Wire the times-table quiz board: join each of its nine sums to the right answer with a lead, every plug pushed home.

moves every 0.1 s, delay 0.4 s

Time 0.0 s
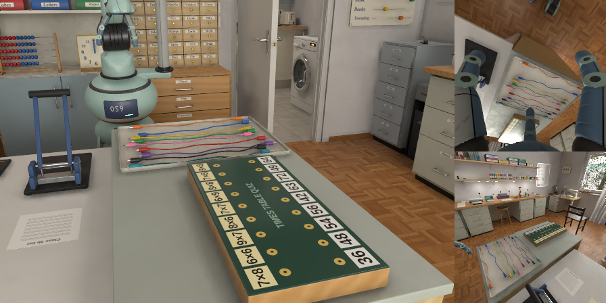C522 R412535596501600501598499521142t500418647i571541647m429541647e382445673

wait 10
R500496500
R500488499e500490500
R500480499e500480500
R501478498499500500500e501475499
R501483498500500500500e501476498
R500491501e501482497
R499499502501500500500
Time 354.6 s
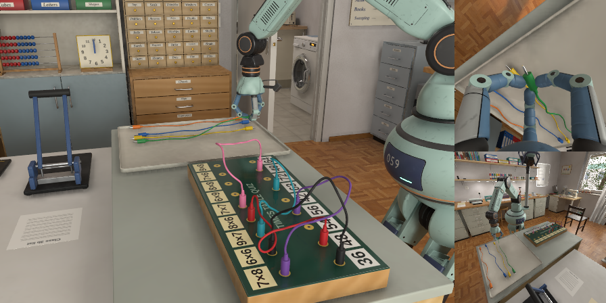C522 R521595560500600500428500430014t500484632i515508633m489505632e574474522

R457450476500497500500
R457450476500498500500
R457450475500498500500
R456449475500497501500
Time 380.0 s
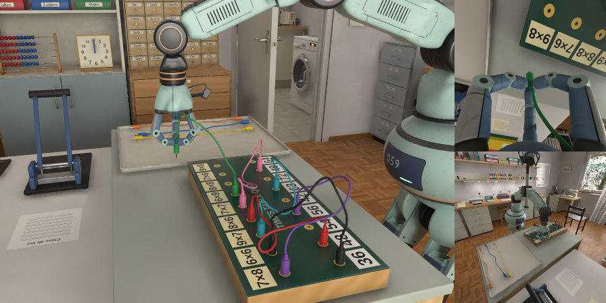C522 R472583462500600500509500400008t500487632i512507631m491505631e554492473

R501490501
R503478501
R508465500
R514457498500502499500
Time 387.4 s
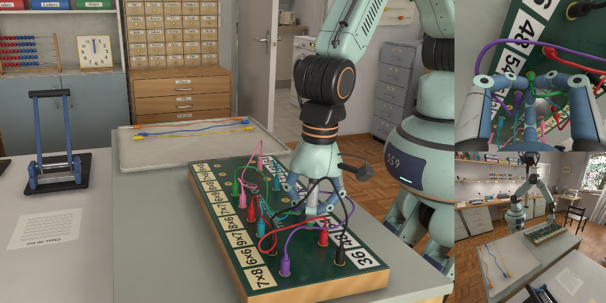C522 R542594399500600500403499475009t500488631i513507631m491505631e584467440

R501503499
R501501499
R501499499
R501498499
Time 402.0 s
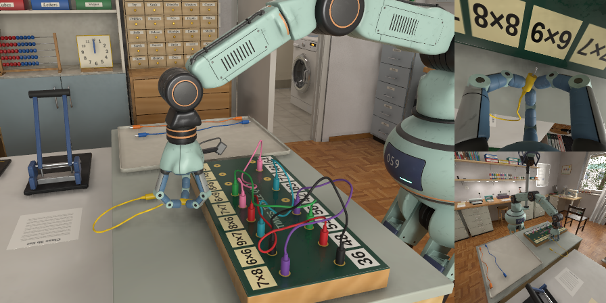C522 R481604425500600500499500400015t500483632i512508632m488508632e555505453

R503495501m504496497
R502494501t500505497i499495498m504495496
R503494501t500506496i498495497m505495496
R504494501
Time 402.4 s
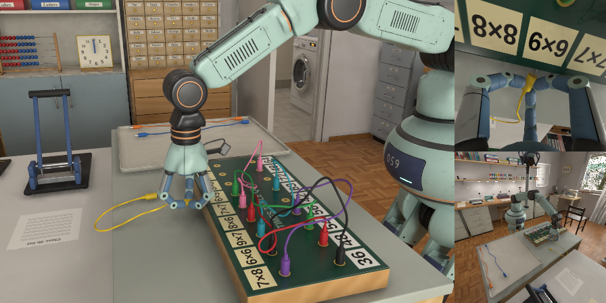C522 R483604425500600500499500400013t500484632i509508631m488507632e556502453

R504494501i499494497
R505495501m504496498
R506496502
R506496502
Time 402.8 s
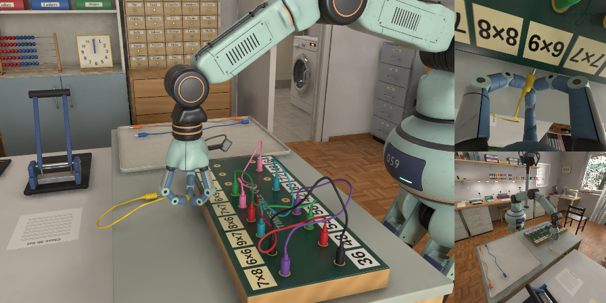C522 R483602425499600500499500400012t500484632i509509631m488507631e556500453

R506497502
R503498500t500504498i498500500m505496497
Rt500503499i499502501m504496498
R500500500i498502500m504497497
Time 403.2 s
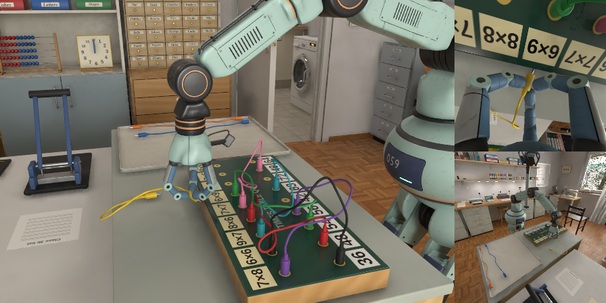C522 R485600426499600500499500400012t500484632i510507630m488507631e558496454

hold
Ri497499498
Rm503499498
hold
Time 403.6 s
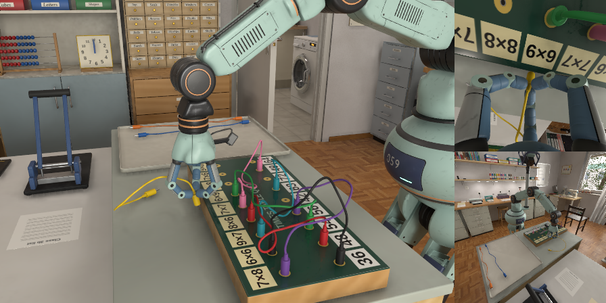C522 R486599426500600500499500400009t500487631i510505631m489506632e558494454

R495499499i495498496m504499497
R485498496
R478495494m505499497
R473486493i495497496
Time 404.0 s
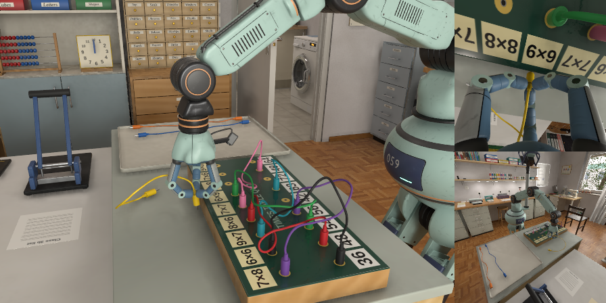C522 R486599426500600500499500400009t500487631i510506631m489505632e558494454

R478473495
R490459499i494497496m506499497
R505458505
R522473515
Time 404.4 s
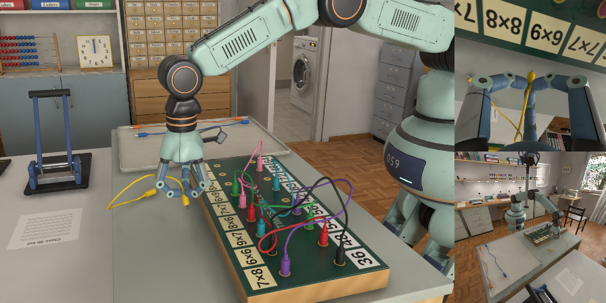C522 R479597424500600500499500400009t500487631i510506630m489506632e556501453

R534488524t500503498m506498496
R540495528t500504498i494498496m507497495
R542499529i493497496
R540504527
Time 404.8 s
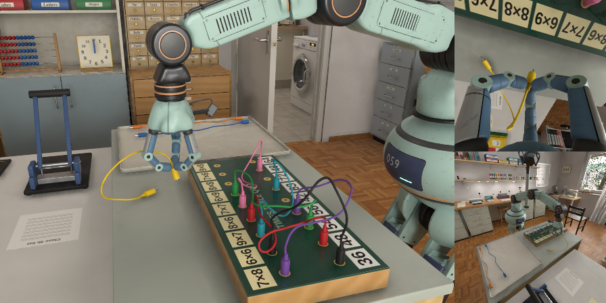C522 R477581425499600500499500400008t500486632i509506630m489507632e556500454

R533510522m508497495
R519516513
R508518506
R502512501m508497494
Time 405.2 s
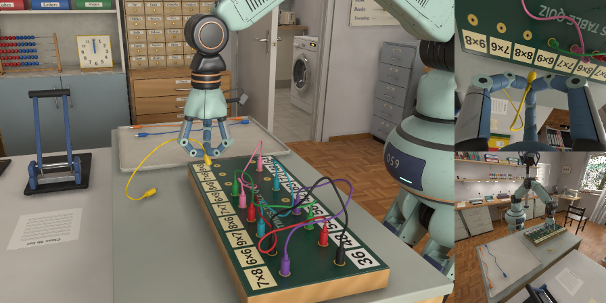C522 R494580437499600500499500400008t500486632i509506629m489507632e566476460

R500504500500499499500
hold
hold
hold
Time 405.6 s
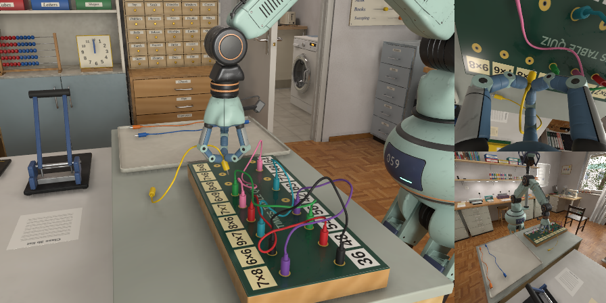C522 R502586442499600500499500400008t500486632i509506630m489507633e569470463

R501504504
R502508509
R501510508
R499509504
R499506501
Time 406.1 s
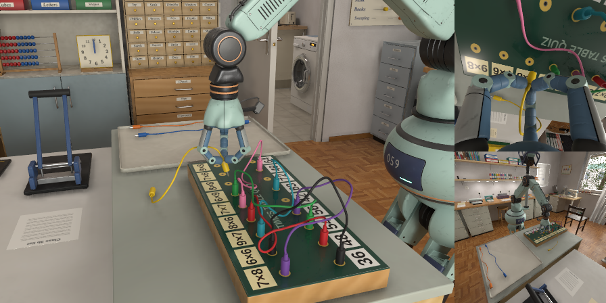C522 R501586442500600500500500400008t500486632i509506630m489507633e569471463

hold
hold
R500502499
R499504499i493498495m509498493
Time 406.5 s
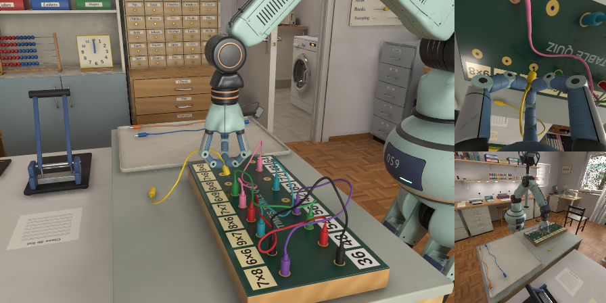C522 R502590445500600500500500400008t500486632i509506630m489507633e567472464

R499505499
R499504500
R500504500
R500503500
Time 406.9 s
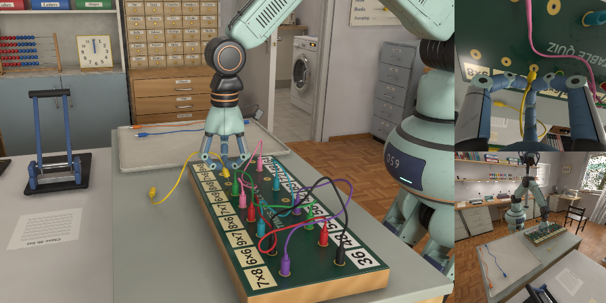C522 R502591445500600500500500400008t500486632i509506630m489507633e567473464

R501502499
R502501499
R503501499
R504500499
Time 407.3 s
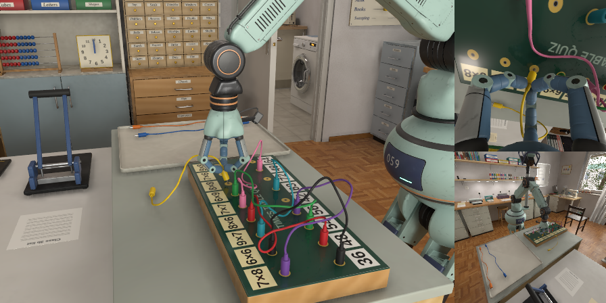C522 R501593445500600500500500400008t500487632i508506629m490508632e566474464

R504500498t500507496i495495498m507493494
R504501498
R504501498
R504501499
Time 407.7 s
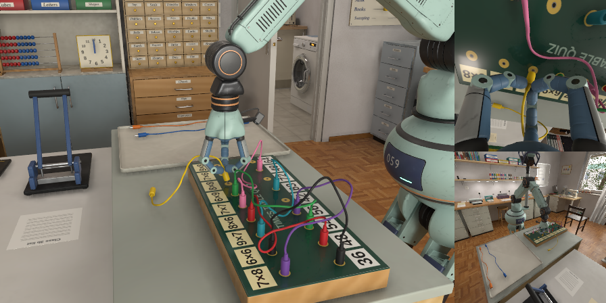C522 R502593445500600500500500400009t500486632i508507629m490509632e566474463

R503501499
R503501499
hold
hold
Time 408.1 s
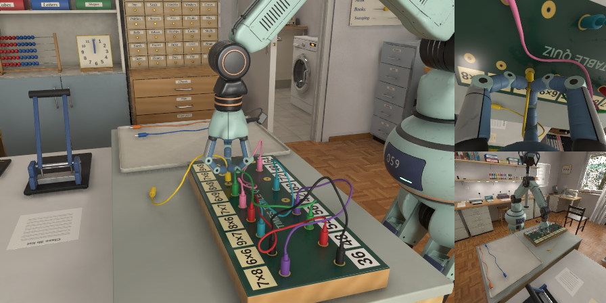C522 R504593444500600500500500400007t500487632i507505629m491508632e567473463

hold
R500504500t500512493i490493492m513490489
R500507500t500518487i483489483m520486480
R501508499t500519486i481488481m522485478
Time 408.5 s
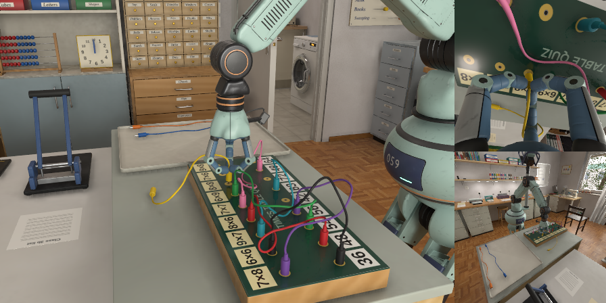C522 R505593444500600500500500400007t500487632i507505630m491508632e568472463

R501508499m522484477
R501510499
R500512499
R501513499
R501512499
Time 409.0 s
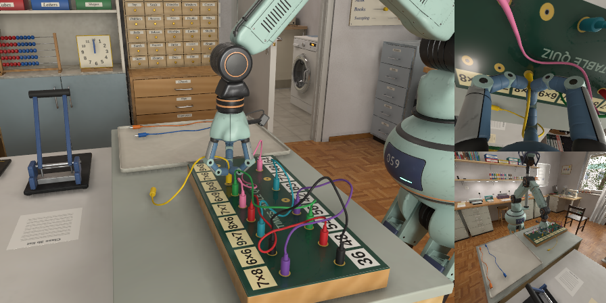C522 R505594444500600500500500400007t500487632i507505630m490508632e567473463

R501512498
hold
R502508498
R502504498
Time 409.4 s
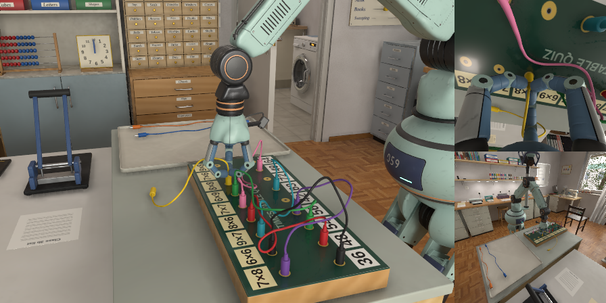C522 R504595444499600500500500400007t500487632i507505629m490507632e567474463

R501502498
R501500498
R501499498
Rt500520484i481488480m523485476
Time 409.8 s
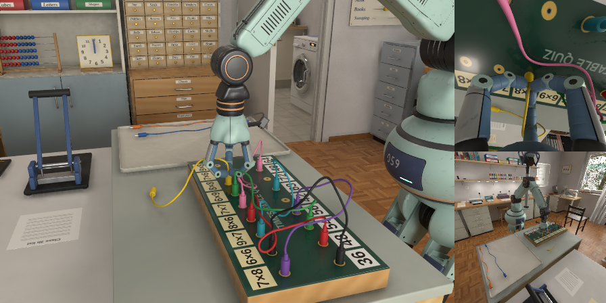C522 R504595444499600500500500400007t500487632i507505629m490507632e567474463

hold
Rt500520486i482489482m522486478
Rt500519486i483489483m522486479
Rt500513490i489492489m516490485
Rt500501497i502500498m502497495
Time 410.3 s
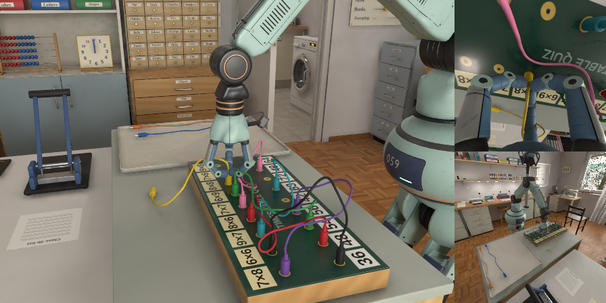C522 R504595444500600500500500400006t500486633i506505630m490507633e567473463

Rt500493500i511505502m492503499
R501500499500500500500t500491500i513507502m490505499
Rt500491500i512507503m490506501
Rt500496500i506503501m495503501
Rt500500499m499501501
Rt500501500
hold
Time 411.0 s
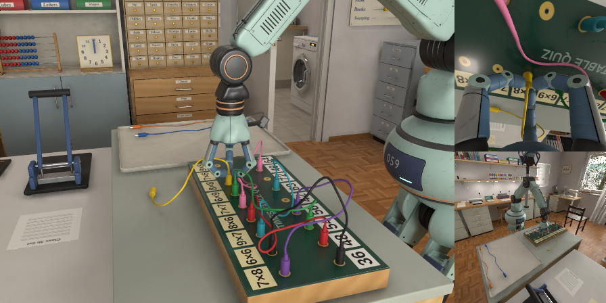C522 R505595443500600500500500400018t500481633i513508631m486508631e567473463

R500498500
R500492500
R500484500
R501474500
R501466500
